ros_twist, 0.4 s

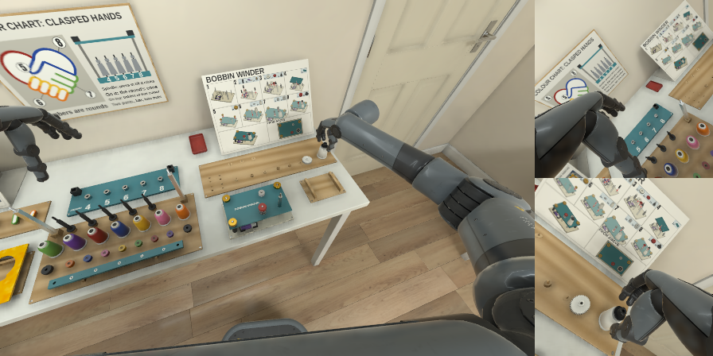R 723 -280 73, 0 0 -100, 97 24 0, 43, tips 17 17 123, 26 76 125, 6 76 125, -13 40 66. L 480 400 324, 0 1 -100, -100 -1 0, 96, tips 17 13 122, 29 -106 123, 6 -107 125, -18 -107 121. Base. Head -5 52. Camera 125 -6 646, 61 -5 -79, -9 -100 0

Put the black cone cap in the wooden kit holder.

right_twist: {linear: {x: 0.000, y: 0.000, z: 0.004}, angular: {x: 0.00, y: 0.00, z: 0.00}}
right_gripper: {position: 0.033}
right_thumb: {thumb_x: 0.000, thumb_y: 0.012, thumb_z: 0.000}
right_index: {index_x: -0.002, index_y: -0.015, index_z: 0.000}
right_middle: {middle_x: 0.000, middle_y: -0.012, middle_z: 0.000}
right_ring: {ring_x: 0.000, ring_y: 0.000, ring_z: 0.000}
left_twist: {linear: {x: 0.000, y: 0.000, z: 0.000}, angular: {x: 0.00, y: 0.00, z: 0.00}}
left_gripper: {position: 0.096}
left_thumb: {thumb_x: 0.000, thumb_y: 0.000, thumb_z: 0.000}
left_index: {index_x: 0.000, index_y: 0.000, index_z: 0.000}
left_middle: {middle_x: 0.000, middle_y: 0.000, middle_z: 0.000}
left_ring: {ring_x: 0.000, ring_y: 0.000, ring_z: 0.000}
cmd_vel: {linear: {x: 0.000, y: 0.000}, angular: {z: 0.000}}
head: {pan: 0.00, tilt: 0.00}
